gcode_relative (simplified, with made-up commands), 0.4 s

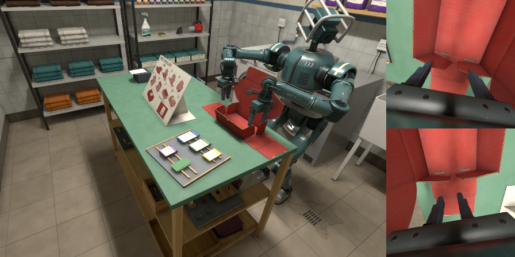R 502 -151 110, -4 1 -100, 99 12 -3, 30. L 515 124 95, 9 -1 -100, -100 -1 -9, 83. Base. Camera 1299 750 697, -44 -69 -57, -85 52 4

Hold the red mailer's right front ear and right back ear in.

T1 G91 G1 X16.5 Y-61.3 Z-4.5 A-0.3 B-1.9 C26.3 S0.0
T2 G91 G1 X-7.7 Y-1.3 Z-6.0 A0.1 B3.9 C0.0 S51.8
